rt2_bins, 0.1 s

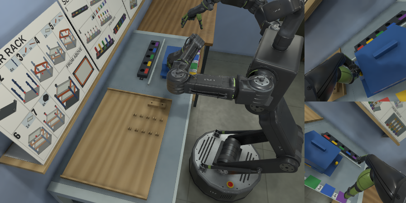R 505 -281 1042, 0 1 -100, 96 28 0, 96, tips 15 -12 123, 24 106 124, 7 106 125, -10 41 66, -22 39 60. L 481 23 937, -1 -1 -100, -96 -29 2, 0, tips 15 -41 124, 24 -50 125, 5 -49 125, -10 -42 60, -22 -41 54. Base. Camera 112 956 1778, 32 -58 -75, -88 -48 0

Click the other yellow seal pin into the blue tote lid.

0 128 128 128 128 128 128 0 128 128 128 128 128 128 128 128 128 128 128 128 128 128 128 128 128 124 128 128 128 255 128 128 128 128 128 128 128 128 128 128 128 128 128 128 128 128 128 128
